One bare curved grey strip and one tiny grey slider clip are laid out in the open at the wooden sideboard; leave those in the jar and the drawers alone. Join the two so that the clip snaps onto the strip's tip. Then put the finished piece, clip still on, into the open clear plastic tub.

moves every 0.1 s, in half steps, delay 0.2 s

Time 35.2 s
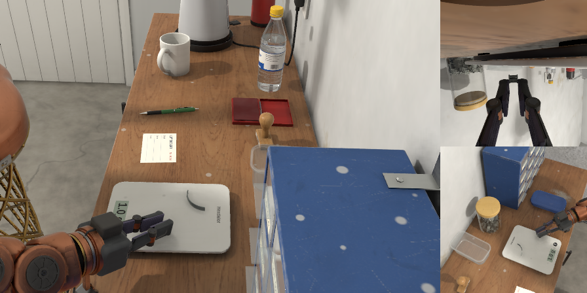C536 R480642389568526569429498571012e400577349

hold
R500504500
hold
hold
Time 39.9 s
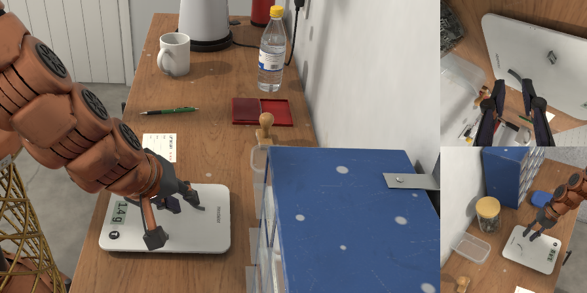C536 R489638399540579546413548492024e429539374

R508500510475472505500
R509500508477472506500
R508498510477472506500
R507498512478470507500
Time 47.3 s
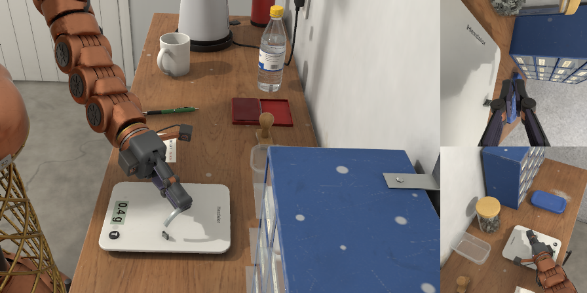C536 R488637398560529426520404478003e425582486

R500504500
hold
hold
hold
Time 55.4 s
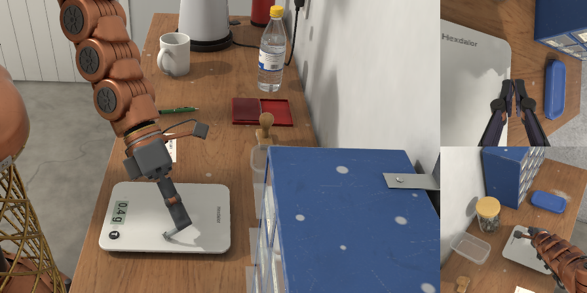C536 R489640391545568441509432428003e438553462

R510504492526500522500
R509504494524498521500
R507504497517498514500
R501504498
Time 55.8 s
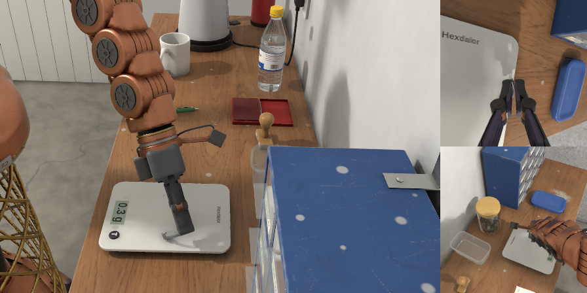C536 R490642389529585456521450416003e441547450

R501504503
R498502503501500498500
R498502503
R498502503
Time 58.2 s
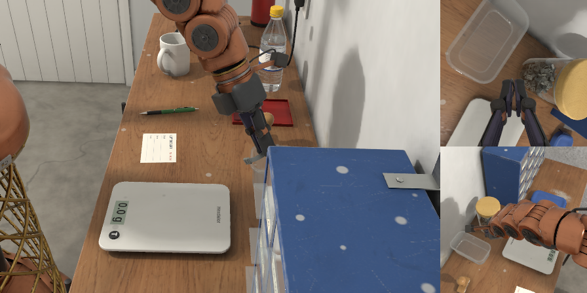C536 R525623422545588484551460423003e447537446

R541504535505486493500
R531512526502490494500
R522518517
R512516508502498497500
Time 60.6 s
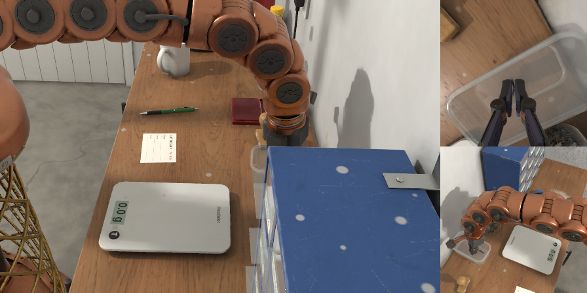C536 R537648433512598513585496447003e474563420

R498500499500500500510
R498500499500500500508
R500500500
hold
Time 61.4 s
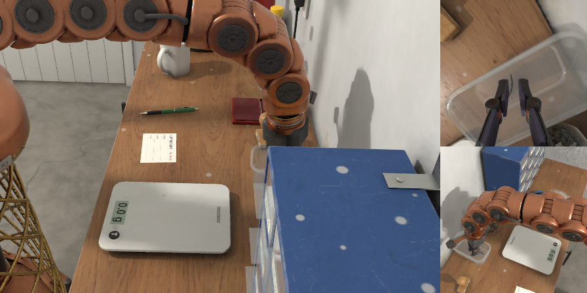C536 R537647433512598513585496447014e474563420

R495448497
R492434494501500496500
R489424495501500491540
R485422494501500488540
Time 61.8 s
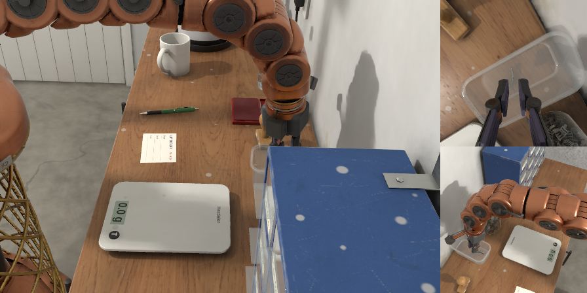C536 R536638433513598513585496447014e472557420

R483428493499500487540
R483434496499500487539
R479446495498500492500
R481454496
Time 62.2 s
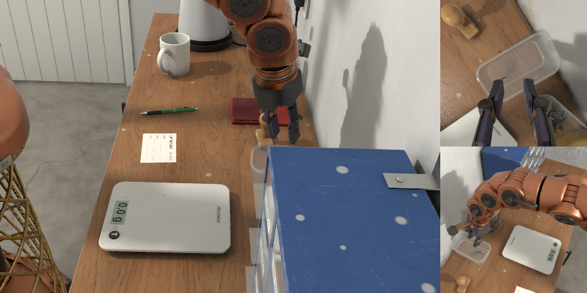C536 R532622431523596514584488447033e464541423

R482466498500498500500
R493478500
hold
hold
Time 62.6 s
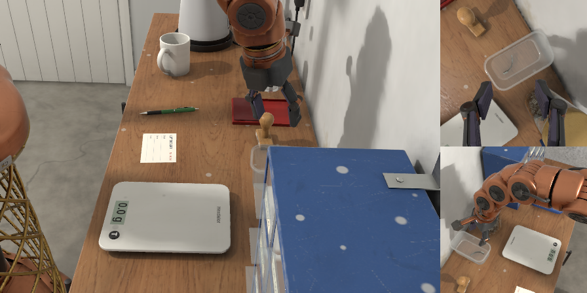C536 R528613431526596514584485447059e457531426

R498500499
hold
hold
hold
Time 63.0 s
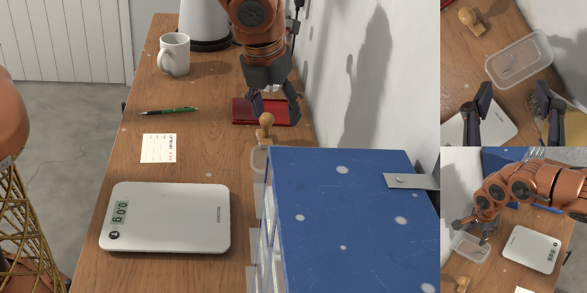C536 R528613431525596513584485447060e457531426

hold
hold
hold
hold
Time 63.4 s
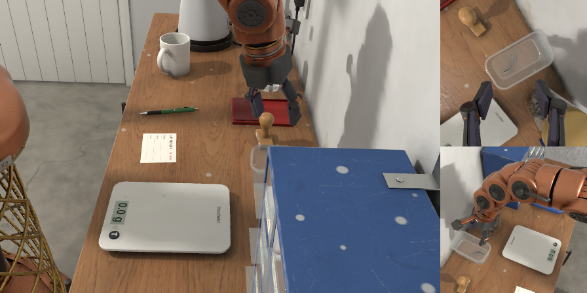C536 R528613431525596513584485448060e457531426

hold
hold
hold
hold
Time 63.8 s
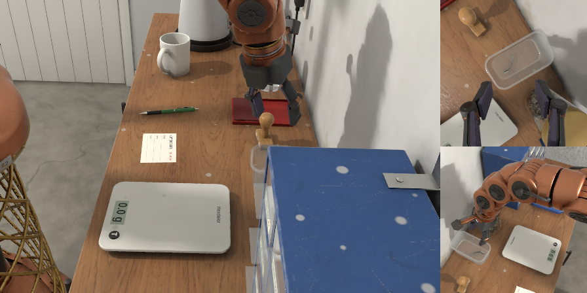C536 R528613431525596513584485448060e457531426

done
